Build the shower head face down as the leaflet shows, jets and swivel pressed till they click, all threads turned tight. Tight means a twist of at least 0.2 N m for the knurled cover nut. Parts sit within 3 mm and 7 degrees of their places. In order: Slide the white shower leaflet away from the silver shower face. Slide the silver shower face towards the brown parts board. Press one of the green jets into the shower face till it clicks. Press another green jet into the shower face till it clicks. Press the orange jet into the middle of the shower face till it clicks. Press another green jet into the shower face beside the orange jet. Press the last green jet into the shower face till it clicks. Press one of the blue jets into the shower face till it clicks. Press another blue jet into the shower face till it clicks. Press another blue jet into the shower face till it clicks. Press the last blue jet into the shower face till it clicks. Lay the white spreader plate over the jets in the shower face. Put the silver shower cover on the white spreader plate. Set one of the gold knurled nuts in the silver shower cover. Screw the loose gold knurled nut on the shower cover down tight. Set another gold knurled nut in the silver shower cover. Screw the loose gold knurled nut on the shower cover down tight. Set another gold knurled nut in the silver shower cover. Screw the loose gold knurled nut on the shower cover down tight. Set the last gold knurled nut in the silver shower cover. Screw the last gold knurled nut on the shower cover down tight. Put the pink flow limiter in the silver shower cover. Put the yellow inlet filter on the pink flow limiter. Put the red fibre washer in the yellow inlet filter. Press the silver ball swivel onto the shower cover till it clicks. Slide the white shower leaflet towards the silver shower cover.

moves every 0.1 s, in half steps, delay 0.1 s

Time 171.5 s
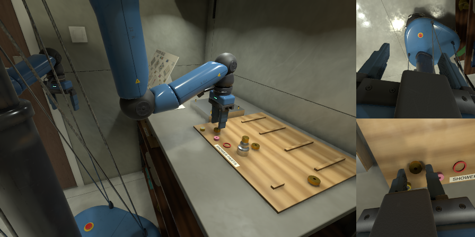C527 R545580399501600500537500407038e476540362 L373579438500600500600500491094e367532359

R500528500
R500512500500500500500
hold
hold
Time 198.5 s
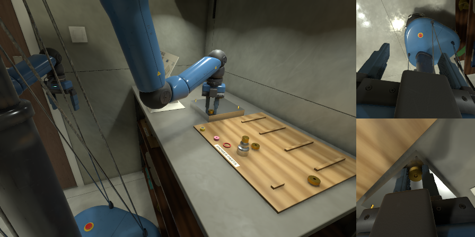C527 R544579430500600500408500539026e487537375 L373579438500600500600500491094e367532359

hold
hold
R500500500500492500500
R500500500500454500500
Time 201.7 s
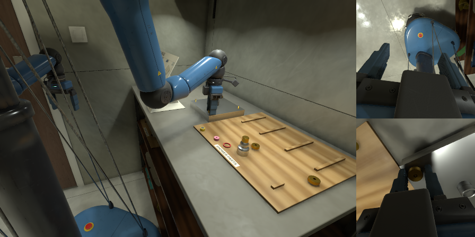C527 R544578430500600500488500599035e488537376 L373579438500600500600500491094e367532359

R500498500500500500500
hold
hold
R498500499
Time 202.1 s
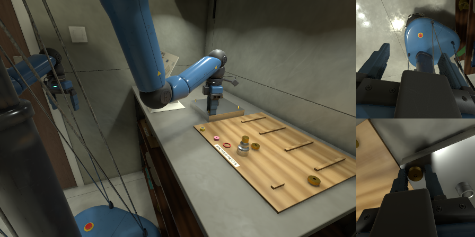C527 R544578430500600500486500599035e488537376 L373579438500600500600500491094e367532359

R498500499500500500466
hold
hold
hold
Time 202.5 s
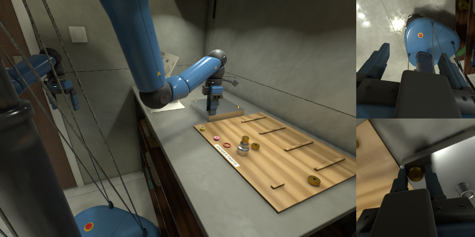C527 R543578430500600500486500599033e487537375 L373579438500600500600500491094e367532359

hold
hold
R500500500500508500500
R500500500500544500500
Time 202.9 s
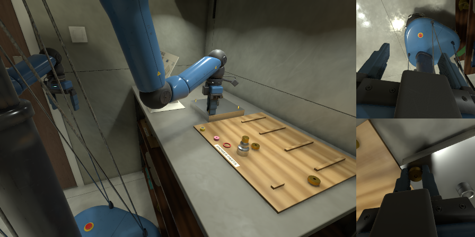C527 R543578430500600500489500599026e487537375 L373579438500600500600500491094e367532359

R500500500500584500500
R500500500500600500500
R500500500500602500500
R500500500500604500500
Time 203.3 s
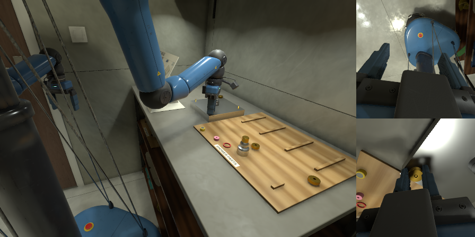C527 R543578430500600500556500583026e487537375 L373579438500600500600500491094e367532359

R500500500500604500500
R500500500500604500500
R500500500500604500500
R500500500500604500500
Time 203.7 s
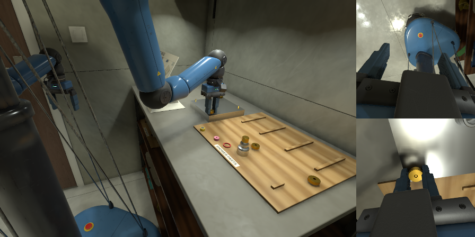C527 R543578430500600500596500528026e487537375 L373579438500600500600500491094e367532359

R500500500500604500500
R500500500500604500500
R500500500500604500500
R500498500500604500500
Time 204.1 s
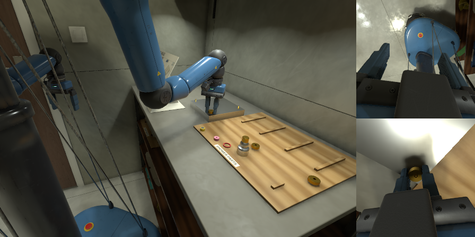C527 R543579430500600500582500442026e487537375 L373579438500600500600500491094e367532359

R500498500500604500500
R500498500500604500500
R500498500500604500500
R500498500500604500500
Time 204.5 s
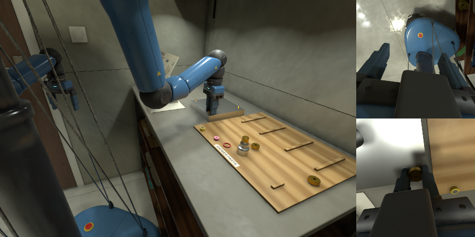C527 R543579430500600500525500403026e487537375 L373579438500600500600500491094e367532359

R500498500500602500500
R500498500500604500500
R500498500500602500500
R500498500500584500500
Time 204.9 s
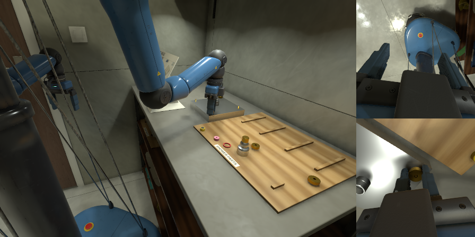C527 R543579430500600500441500419026e487537375 L373579438500600500600500491094e367532359

R500498500500568500500
R500498500500560500500
R500498500500560500500
R500498500500560500500
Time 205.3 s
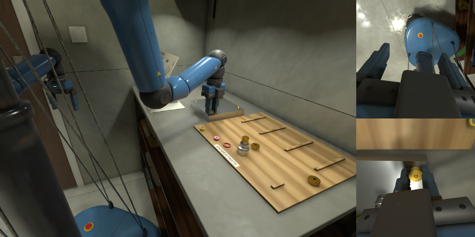C527 R543579430500600500413500451026e487537375 L373579438500600500600500491094e367532359

R500498500500556500500
R500498500500536500500
hold
R501498498500506500500
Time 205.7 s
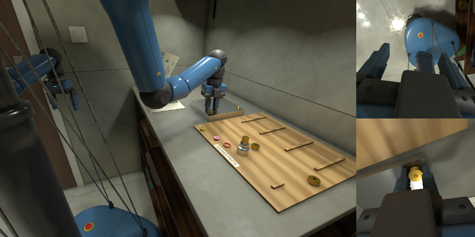C527 R543579430500600500402500480026e487537375 L373579438500600500600500491094e367532359

hold
R500498500500504500513
hold
hold
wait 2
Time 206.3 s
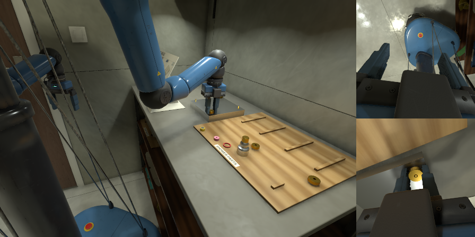C527 R543579430500600500402500481027e487537375 L373579438500600500600500491094e367532359

hold
hold
R499488497
R499476497
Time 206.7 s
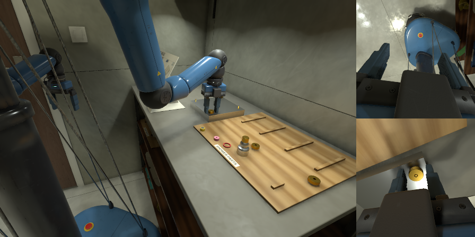C527 R543578430500600500402500482039e488537375 L373579438500600500600500491094e367532359

R500466500501500498500
R502464497501496498500
R512474477502478497500
R526486450502456497500
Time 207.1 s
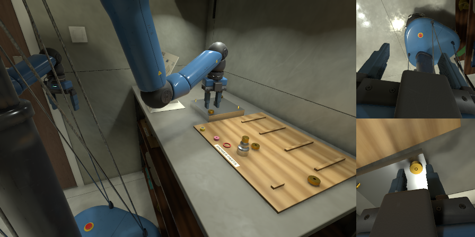C527 R545571428502600501403502475039e488537375 L373579438500600500600500491094e367532359

R538494429500438496500
R545496417498428496500
R545500413498422496500
R544500412497420498500
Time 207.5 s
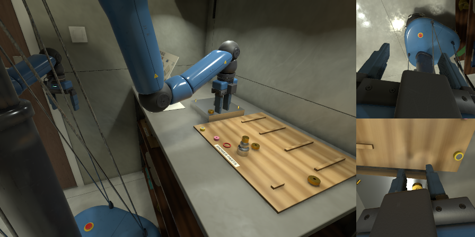C527 R553570413503600502424504435039e488538371 L373579438500600500600500491094e367532359

R544500412495422497500
R545500413495422497500
R545500413494422498500
R545498413496422500500
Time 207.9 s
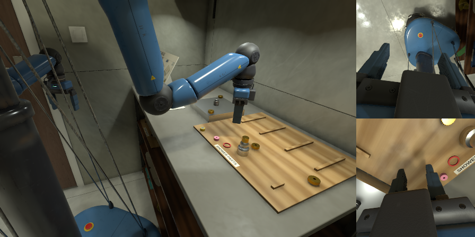C527 R564570390503600502482502402039e490538366 L373579438500600500600500491094e367532359

R542500415494422501500
R539500423494428501500
R528502444496450502500
R517506466498470503500
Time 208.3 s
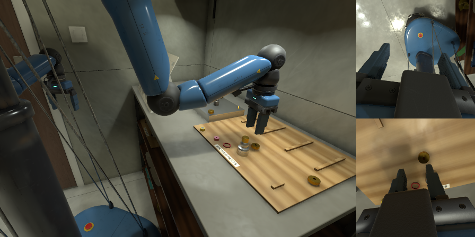C527 R572570374501600501531500405039e496536363 L373579438500600500600500491094e367532359

R507504485
hold
R499500502500500500500
R500500500
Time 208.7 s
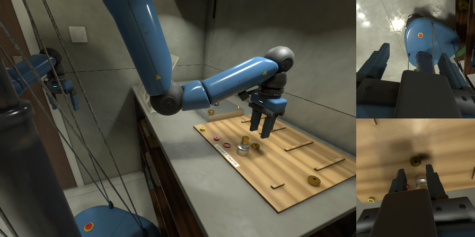C527 R573571372500600500537500407039e497536363 L373579438500600500600500491094e367532359

hold
hold
hold
R500518500
R499538502
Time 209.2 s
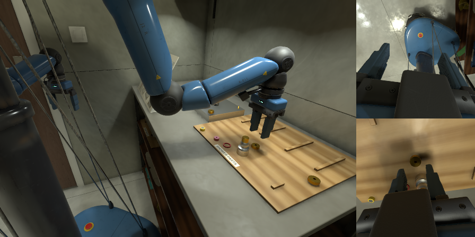C527 R573571372500600500537500407039e497536363 L373579438500600500600500491094e367532359

R499552502
R500556500
R500544500
R500526500
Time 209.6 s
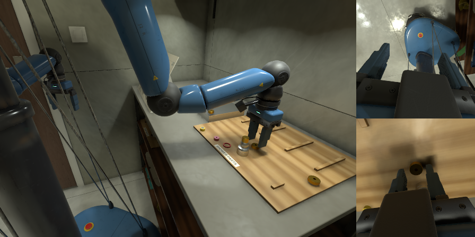C527 R573583372500600500537500407039e494537362 L373579438500600500600500491094e367532359

R500512500
hold
R498500499
hold
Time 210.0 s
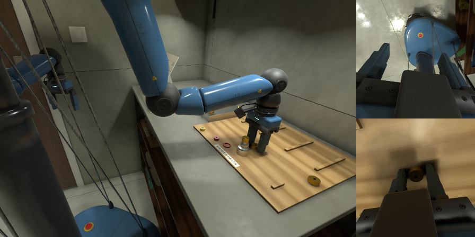C527 R573585372500600500537500407039e494537362 L373579438500600500600500491094e367532359

hold
hold
R500498500500500500462
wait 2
R500500500
hold
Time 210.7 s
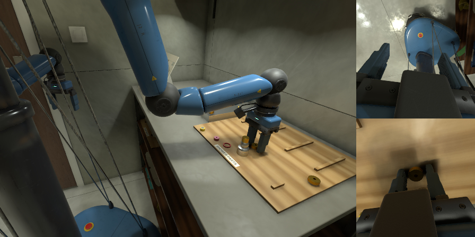C527 R573585372500600500537500407032e494537362 L373579438500600500600500491094e367532359

hold
hold
hold
R500494500
R500482500
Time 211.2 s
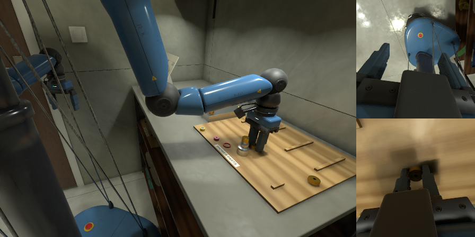C527 R573585372500600500537500407026e494537362 L373579438500600500600500491094e367532359

R500470500
R500464500
R503454514500496500500
R504440538500488500500
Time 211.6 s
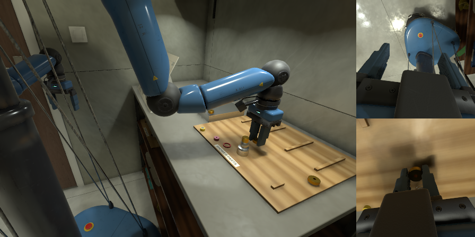C527 R573578373500600500537500407026e495537362 L373579438500600500600500491094e367532359

R506446565498478499500
R509468591500468500500
R512486605500462500500
R512494609500460500500
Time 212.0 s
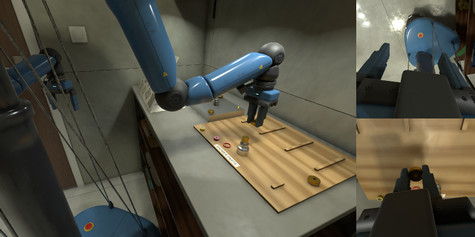C527 R574569389501600500555499416026e500535367 L373579438500600500600500491094e367532359

R510496608501462503500
R511496606502462501500
R511496606502462501500
R510496608500462500500
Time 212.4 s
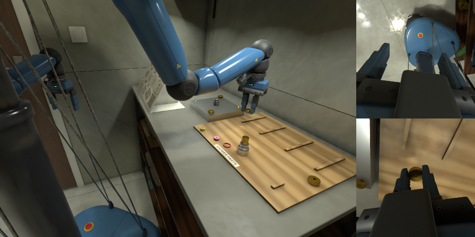C527 R577568413500600499577500436026e507530377 L373579438500600500600500491094e367532359

R510494608501462498500
R511494606503462499500
R509496591502468501500
R505496567500476500500
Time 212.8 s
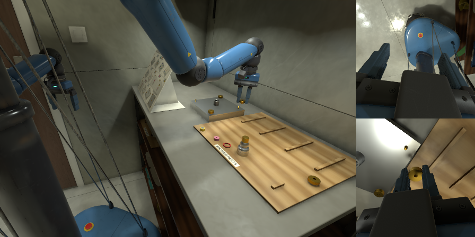C527 R579567439499600499593500463026e516521392 L373579438500600500600500491094e367532359

R503496540501486498500
R502498515
hold
hold
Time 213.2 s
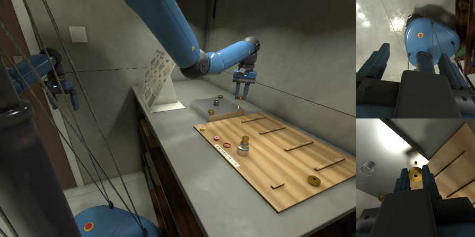C527 R580567444500600500595500469026e517518396 L373579438500600500600500491094e367532359

hold
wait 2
R501500498
hold
hold
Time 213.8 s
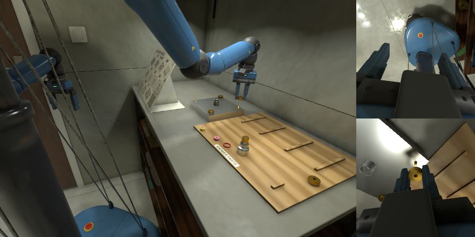C527 R580567444500600500595500469026e517518396 L373579438500600500600500491094e367532359

hold
R498516499
R498532499
R498536499
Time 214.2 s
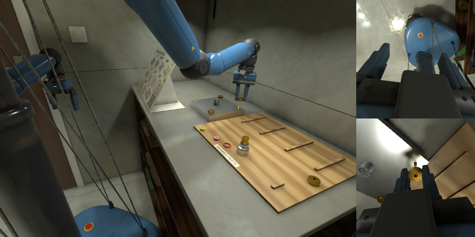C527 R580571444500600500595500469026e517519395 L373579438500600500600500491094e367532359

R498528499
R498520499
R500516500
R500514500
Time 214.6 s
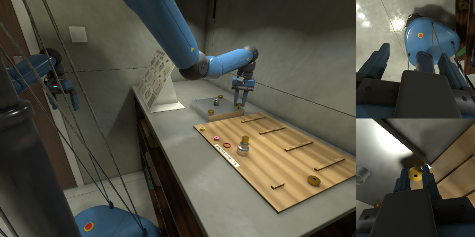C527 R580576444500600500595500469026e517519395 L373579438500600500600500491094e367532359

R500512500
hold
hold
hold
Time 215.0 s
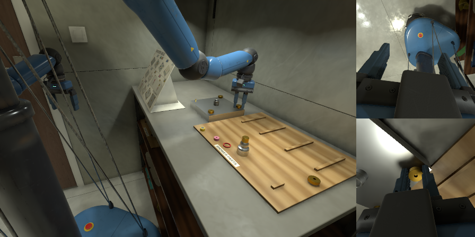C527 R580578444500600500595500469026e517519395 L373579438500600500600500491094e367532359

R500504500500548500500
R500504500500596500500
R500504500500612500500
R500504500500616500500
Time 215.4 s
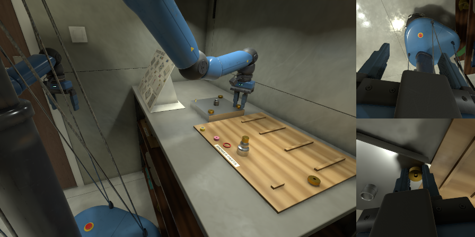C527 R580578444500600500563500423026e517519395 L373579438500600500600500491094e367532359

R500504500500616500500
R500504500500616500500
R500504500500616500500
R500504500500616500500
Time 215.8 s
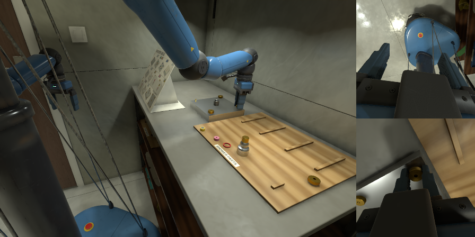C527 R580578444500600500481500402026e517519395 L373579438500600500600500491094e367532359

R500502500500616500500
R500502500500616500500
R500502500500616500500
R500502500500616500500
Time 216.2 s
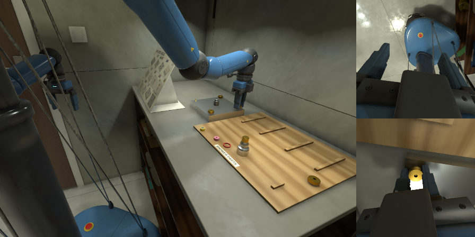C527 R580578444500600500412500452026e517519395 L373579438500600500600500491094e367532359

R500502500500616500500
R500502500500616500500
R500502500500616500500
R498502499500608500510
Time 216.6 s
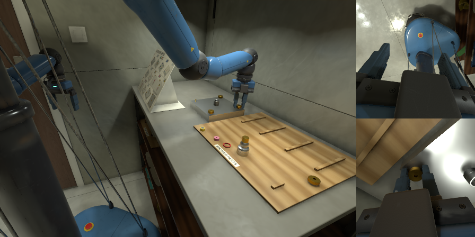C527 R580578444500600500404500527026e517519395 L373579438500600500600500491094e367532359

R498502499500566500508
R498502499500522500500
R498502499500504500500
hold
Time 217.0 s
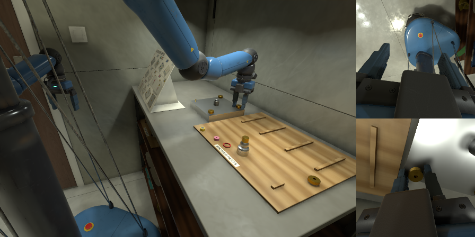C527 R580578444500600500422500563034e516519395 L373579438500600500600500491094e367532359

hold
R500500500500492500500
R500502500500454500500
R500502500500412500500
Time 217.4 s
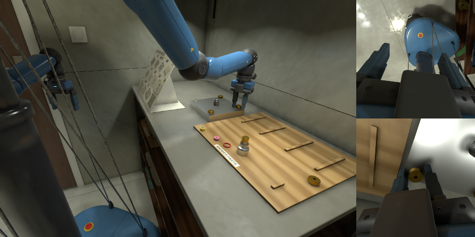C527 R580578444500600500414500551034e516519395 L373579438500600500600500491094e367532359

R500500500500394500500
R500500500500392500500
R500500500500392500500
R500500500500392500500
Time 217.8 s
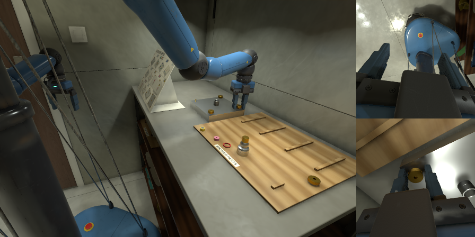C527 R580579444500600500402500482034e516519395 L373579438500600500600500491094e367532359

R500498500500392500500
R500498500500392500500
R500500500500392500500
R500500500500392500500
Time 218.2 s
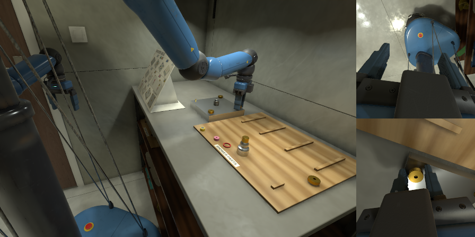C527 R580579444500600500456500410034e517519395 L373579438500600500600500491094e367532359

R500500500500392500500
R500500500500390500500
R500500500500390500500
R500498500500392500500
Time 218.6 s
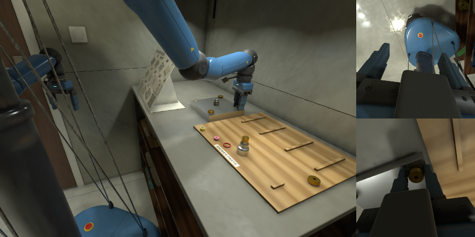C527 R580579444500600500538500407034e517519395 L373579438500600500600500491094e367532359

R500498500500392500500
R500500500500392500500
R498500499500392500500
R500500500500392500500
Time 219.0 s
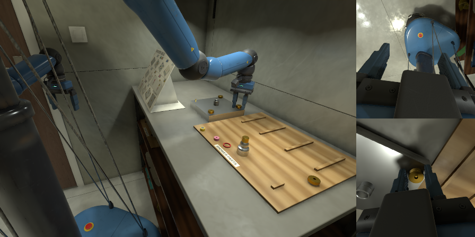C527 R580579444500600500594500465034e517519395 L373579438500600500600500491094e367532359

R500500500500392500500
R500498500500390500500
R498498499500390500500
R500500500500392500500
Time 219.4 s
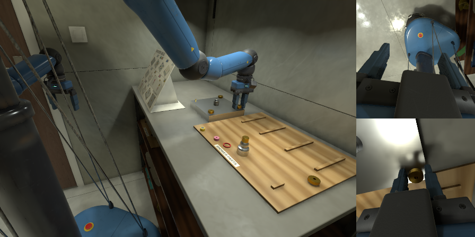C527 R580579444500600500593500537034e517519395 L373579438500600500600500491094e367532359

R500500500500392500500
R500500500500392500500
R500500500500392500500
R500500500501392498500
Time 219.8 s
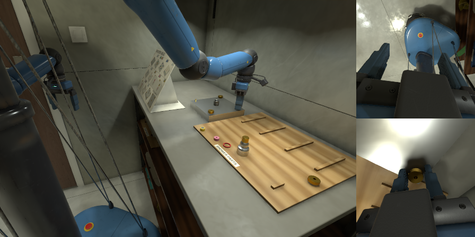C527 R580579444500600500535500594034e517519395 L373579438500600500600500491094e367532359

R500498500501390498500
R498500499500398500500
R500498500500438500500
R500500500500480500500
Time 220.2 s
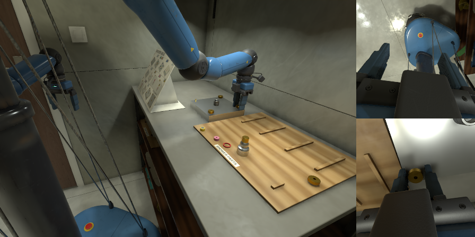C527 R580579444500600500461500592034e516519395 L373579438500600500600500491094e367532359

hold
hold
R501498498500500500466
hold
hold
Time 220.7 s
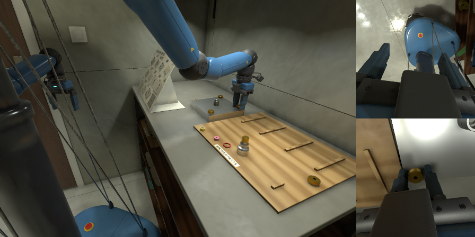C527 R580579444500600500457500590034e517519395 L373579438500600500600500491094e367532359

hold
hold
hold
R500500500500508500500
